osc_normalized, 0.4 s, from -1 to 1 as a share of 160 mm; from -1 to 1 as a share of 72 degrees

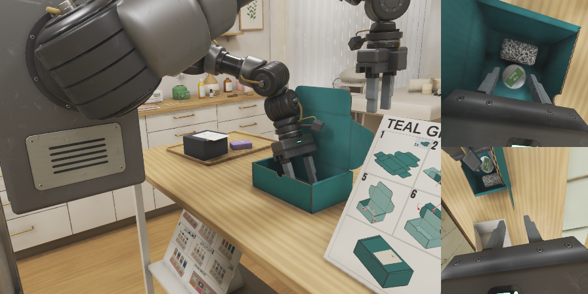R 665 -200 1130, 0 0 -100, 100 0 0, 39. L 593 -51 921, 0 -37 -93, -100 -1 0, 60. Base. Camera -36 -651 1271, 52 81 -28, 83 -55 -5

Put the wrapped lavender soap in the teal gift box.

[0.000, 0.000, 0.000, 0.000, 0.000, 0.000, 0.29, -0.006, 0.346, 0.468, 0.006, 0.002, 0.049, -0.15, 0.000, 0.000, 0.000]
